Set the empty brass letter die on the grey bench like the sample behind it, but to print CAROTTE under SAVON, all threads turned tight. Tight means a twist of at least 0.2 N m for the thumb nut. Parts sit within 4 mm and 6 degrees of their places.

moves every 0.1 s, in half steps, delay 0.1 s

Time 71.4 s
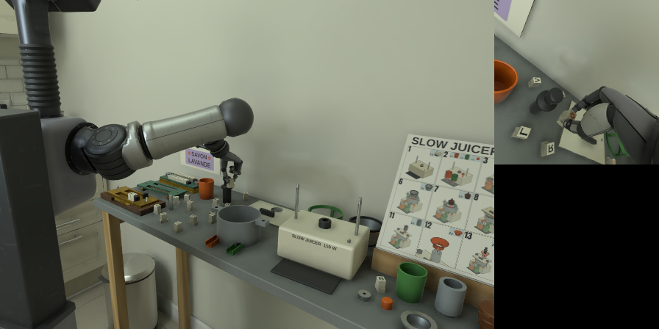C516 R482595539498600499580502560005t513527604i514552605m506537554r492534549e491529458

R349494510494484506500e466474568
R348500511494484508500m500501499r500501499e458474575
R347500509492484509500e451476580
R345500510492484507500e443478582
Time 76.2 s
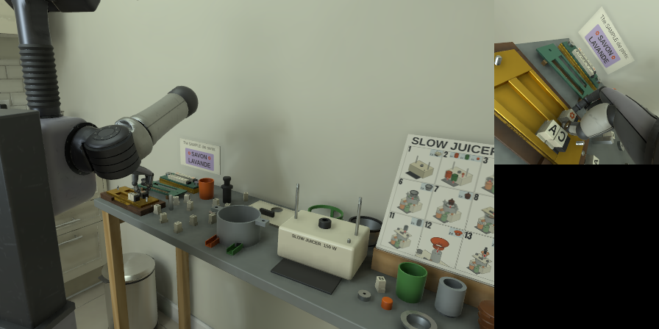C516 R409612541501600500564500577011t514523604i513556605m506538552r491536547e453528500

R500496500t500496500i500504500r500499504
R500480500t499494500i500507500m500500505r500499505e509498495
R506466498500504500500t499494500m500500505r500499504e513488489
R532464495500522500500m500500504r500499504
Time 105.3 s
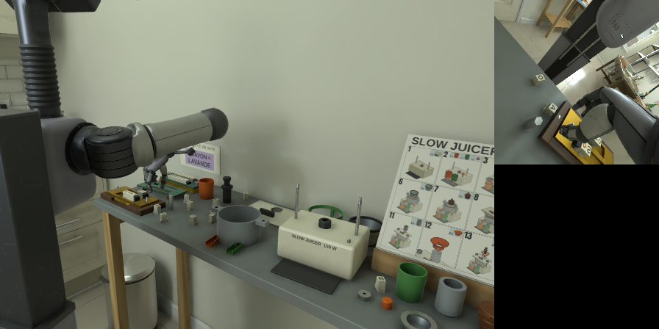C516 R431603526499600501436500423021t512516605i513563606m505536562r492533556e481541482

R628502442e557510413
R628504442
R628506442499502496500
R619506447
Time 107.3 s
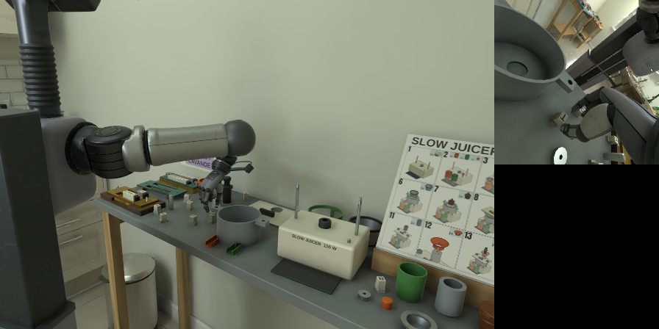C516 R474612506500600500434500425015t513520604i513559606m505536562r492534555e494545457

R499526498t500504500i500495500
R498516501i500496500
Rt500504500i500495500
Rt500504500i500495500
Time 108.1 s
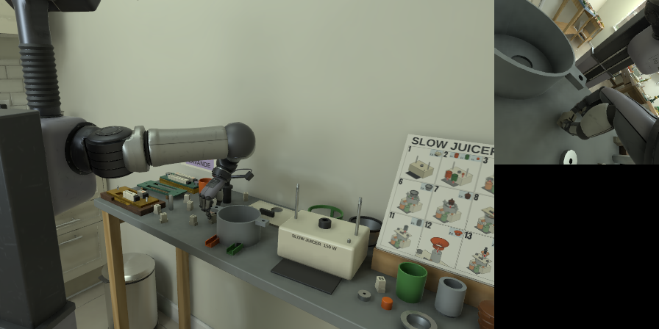C516 R474617506500600500435500424007t513524604i513551605m505536562r492534555e493546458

Rm500500497r500500497
Rt501514496m500500497r500500498
R497494499m500500497r500500498
R497476499r500500498e503498489
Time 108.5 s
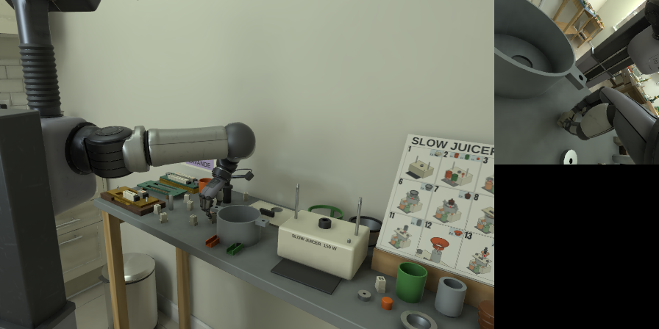C516 R474617506500600500434500424006t513525604i513551605m505536558r492534552e493546458

R491454503m500500497r500500498e503494489
R463434517501500497500
R428424531503500497500m500500498r500500498
R397422545505500496500
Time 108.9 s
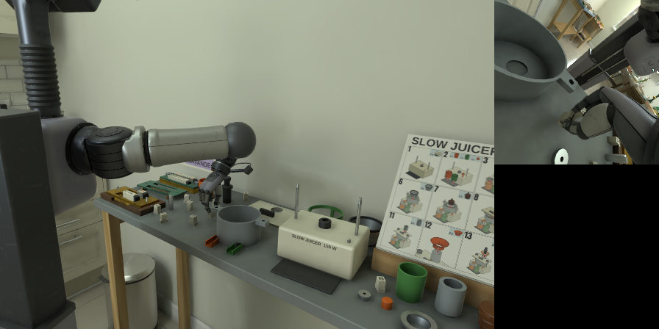C516 R471609507501600500434501424006t513525604i513551605m505536555r492534550e493544458

R381424553505498496500m500501498r500501498
R371436556507498496500
R365450558507498496500e456470582
R360470560507500496500e448482589
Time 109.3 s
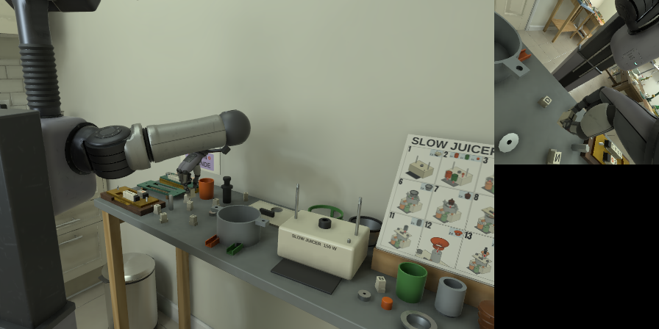C516 R450596517504600504435506424006t513525604i513551605m506537553r492535548e487537470

R357484563507500496500r500501499
R355494564507500496500
R355500564507498496500
R357504563507498496500
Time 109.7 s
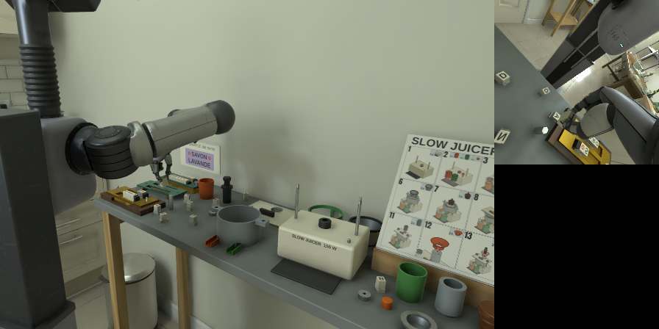C516 R425593528507599508436511424006t513526604i513551605m506537553r492536547e474534488

R357506563507498496500e391504585
R357510563509500495500e381512580
R362516561509500495500e377518569
R391542547
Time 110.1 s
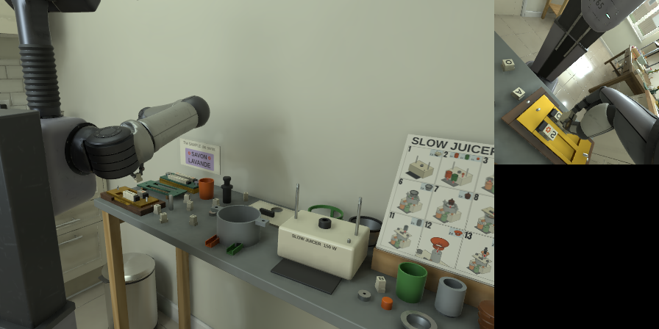C516 R400595539510599512437515424006t513526604i513551605m506537553r492536547e454535502

R428566531506500498500
R469574515
R495562504
R504536499
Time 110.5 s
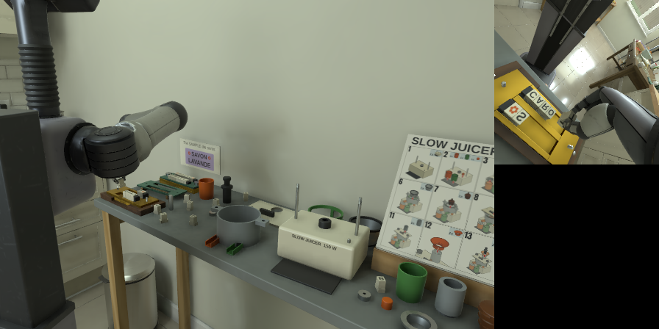C516 R388605545512598514437518424006t513526604i513551605m506537553r492536547e444541506

R503516497
hold
hold
hold
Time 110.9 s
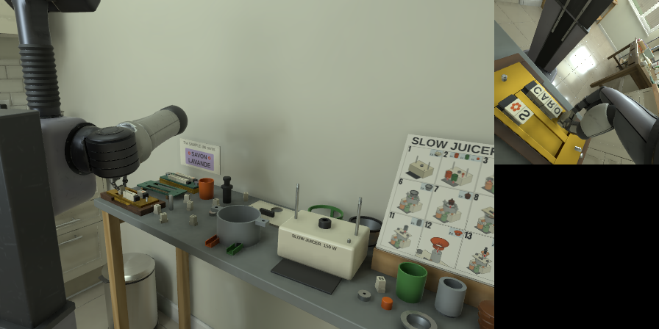C516 R389609544511598515437518424006t513526604i513551605m506537553r492536547e445542506

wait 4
R501500497500498500500
R505502496
R506506494502496499500
R506508494
R504508494
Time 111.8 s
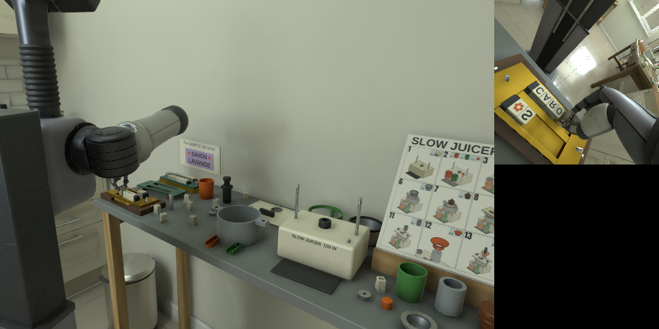C516 R390609544511598515439519423006t513526604i513551605m506537553r492536547e446542506

R501506496
hold
R496502495
R496500495497500503500
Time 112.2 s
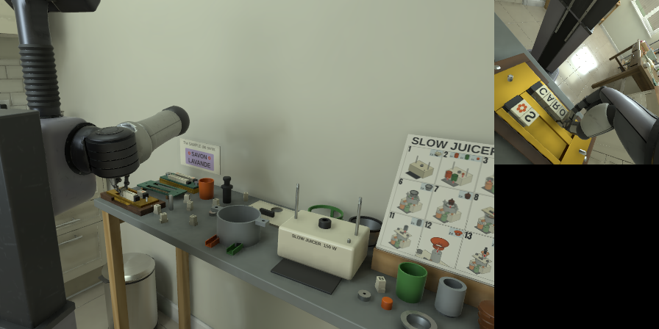C516 R390610543511598516439519423006t513526604i513551605m506537553r492536547e446543506

R497500499492500507500
R501500502485500511500
R503502503482500515500
R504504505482500515500
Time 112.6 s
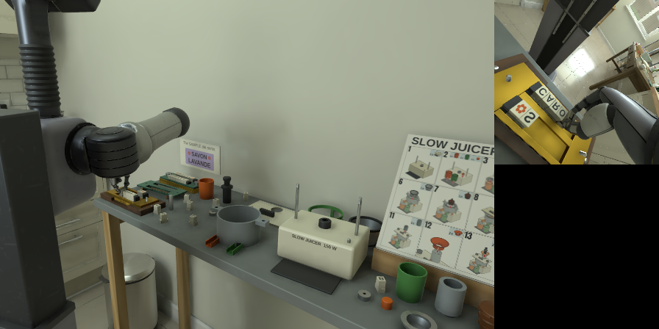C516 R390611543507599510438512422006t513525604i513551605m506537553r492536547e446546506

R503506503485500511500
R503506501490498508500
R503506501
R500504500
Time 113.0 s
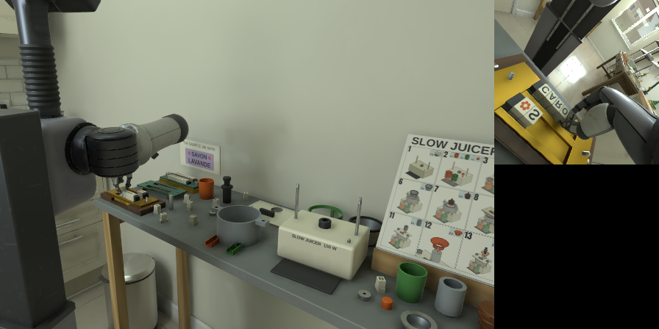C516 R391612544500600501438501422006t513525604i513551605m506537553r492536547e445549507

hold
hold
Rt502512497i502490497
Rt501505499i501496499
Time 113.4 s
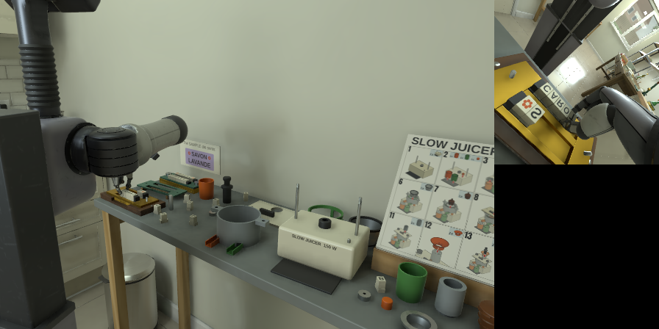C516 R391612544500600501438501421006t513525604i513551605m506537553r492536547e444550507

Rt500499500i500501500
Rt500498500i500502500
Rt500497500i500503500
hold
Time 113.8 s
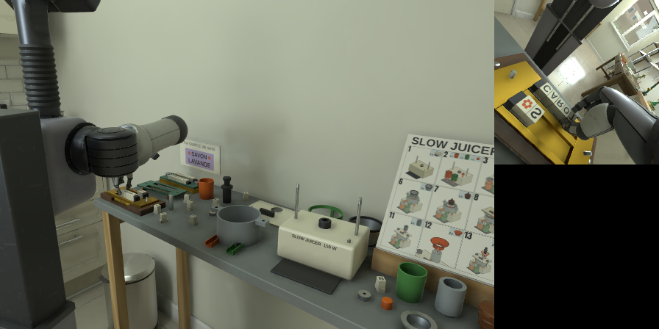C516 R391612544500600501438501421010t513523604i513554605m506537553r492536547e444550507

hold
Ri499501500m500499504r500499504
R499498498t500498500i499503500m500500505
R499482498t500494500i500508500m500500505r500499505
R501464497500504500500t500494500i500507500m500500502r500499505
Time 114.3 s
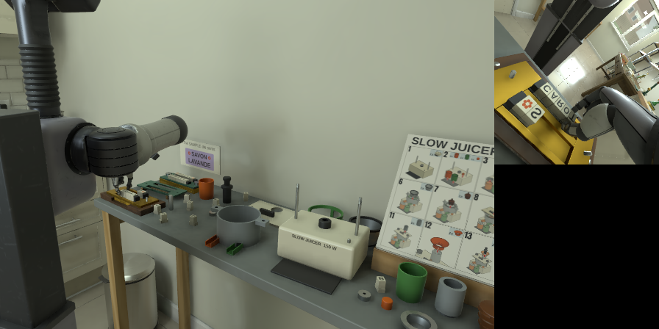C516 R391612544500600501438501421013t513521604i513557605m506537557r492535550e445549507

R517456488500522500500m500500502r500499504e547478484
R539462477500544500500m500500504
R558470466500566500500r500500501
R567476461500576500500r500500501
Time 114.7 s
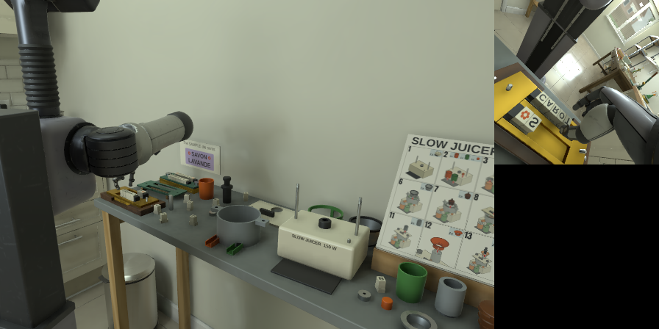C516 R395606542500600501426501433021t513516604i513563605m506537561r492534555e457544502

R570484457500582500500
R569490456498582501500
R569494456498582501500
R570498457498582501500e582474399
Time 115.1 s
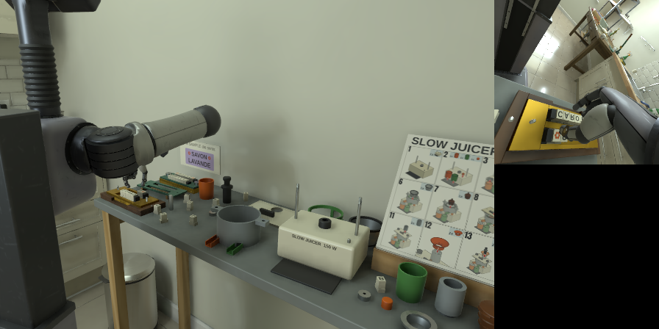C516 R408603535501600501403501476022t513516604i513563605m506537562r492534555e476538486

R568502458500582500500e571476396
R568506458500582500500
R564506459500576500500
R557508464499570503500
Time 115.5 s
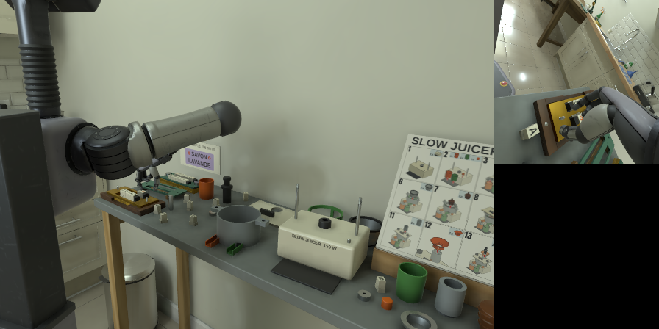C516 R421604527501600501404501526022t513516604i513563605m506537562r492534555e488533468

R540514474499552503500
R523522486498532501500
R509520495
R501514497499504498500
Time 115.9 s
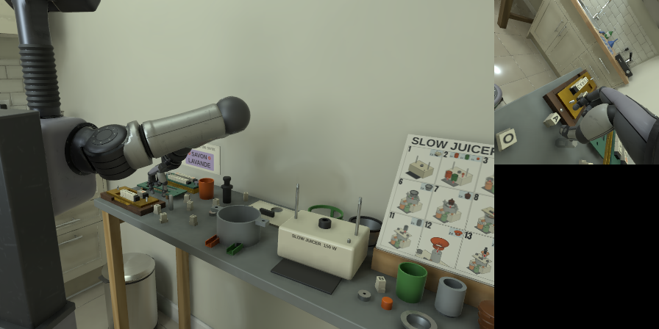C516 R428607523500600500415500553022t513516604i513563605m506537562r492534555e490531461

R499504498
hold
hold
hold
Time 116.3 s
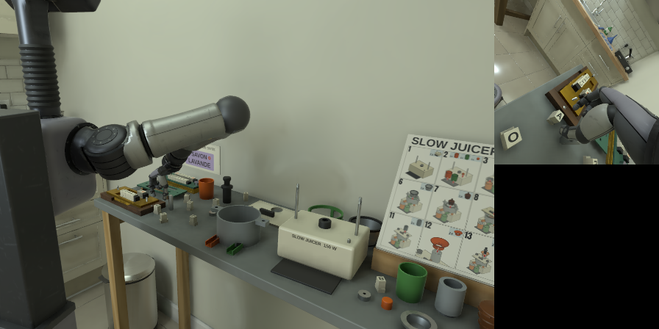C516 R428608523500600500416500554022t513516604i513563605m506537562r492534555e490531461

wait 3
Re508524493
Re515544487
R498500501e516558486
Re516558484
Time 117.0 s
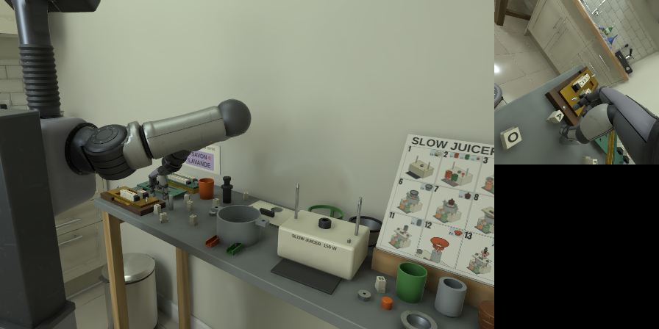C516 R428608523500600500416500554022t513516604i513563605m506537562r492534555e492537459

Re511556488
Re511552484
Re509552484
hold
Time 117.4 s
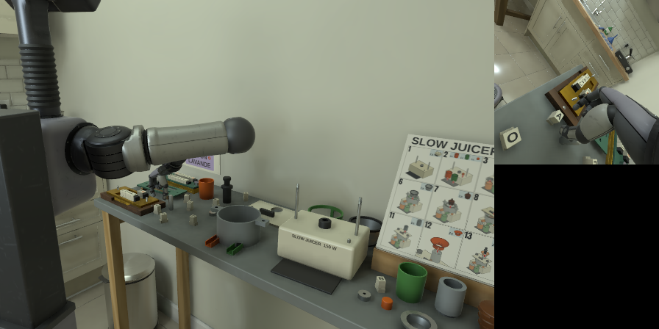C516 R428608523500600500416501554022t513516604i513563605m506537562r492534555e494546457

hold
Re503534489
hold
hold
R493512498t500505500i500495500
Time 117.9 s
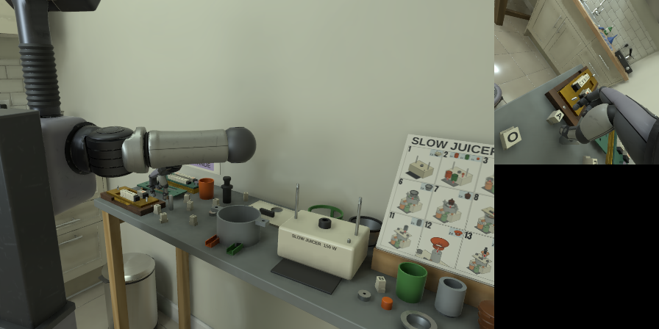C516 R428608523500600500416500554022t513516604i513563605m506537562r492534555e494548456

R490524495
R487532494501502502500t500501500i500499500
R490534495t500505499i500496499r500500499
R492532496t500502500i500497500r499500500
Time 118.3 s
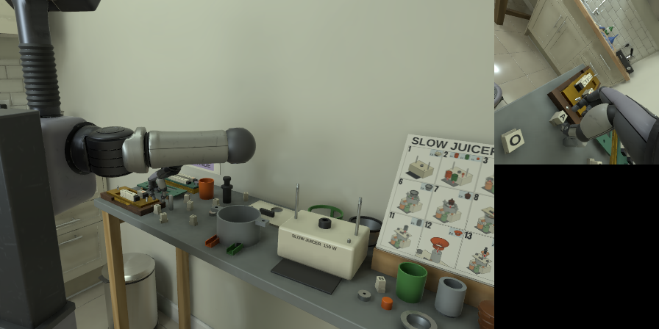C516 R427612522500600500416500555016t513519604i513559605m506537562r492534555e494550457

R496526499500500500500t500503500i500496500r500500501
R498516501t500503501i500497501r500500501
Ri500496500
Rt500504500i500495500
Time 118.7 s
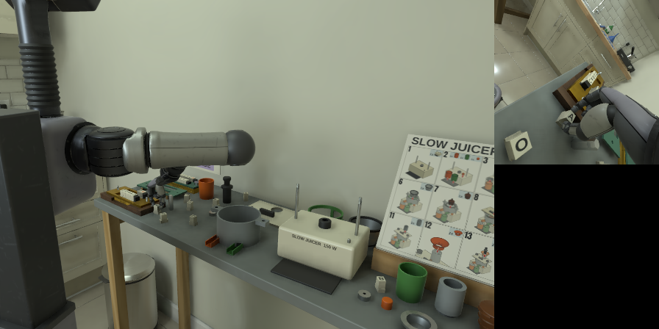C516 R426616522500600500416500555010t513523605i513555606m506537562r492534556e493551458

Rt500505500i501494500
Rt500502500i500499500
Rt500507498i501494498m500500499r500500499
R497500499t501512496i502489496m500500497r500500497
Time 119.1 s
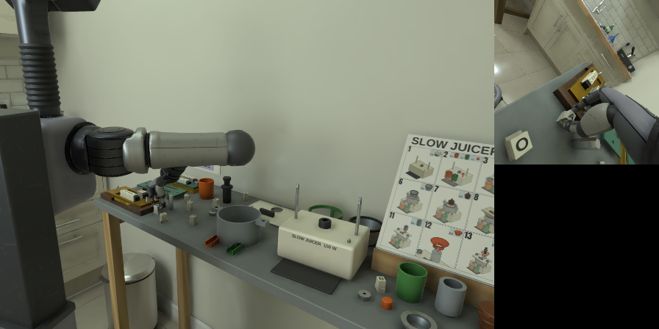C516 R426616522500600500416500555007t513525605i513553606m506537562r492534556e493551458

Rt501515495i502486495
Rm500500497r500500497
R497496499i502485495m500500497r500500498
R498478501r500500498
